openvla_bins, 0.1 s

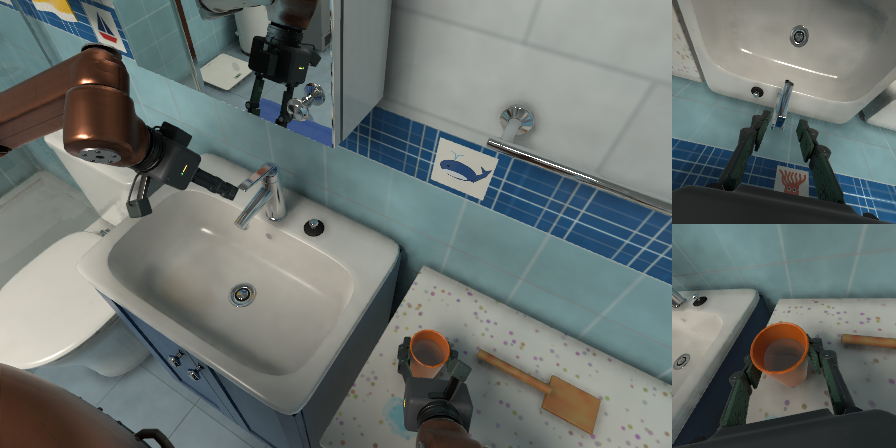R 168 233 824, 9 -30 95, 99 9 -7, 62. L -217 -71 800, 28 18 94, -85 -42 33, 48. Camera 857, -1 -61 -79

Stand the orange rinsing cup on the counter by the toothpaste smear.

128 129 129 128 128 128 100 128 128 128 128 128 128 89
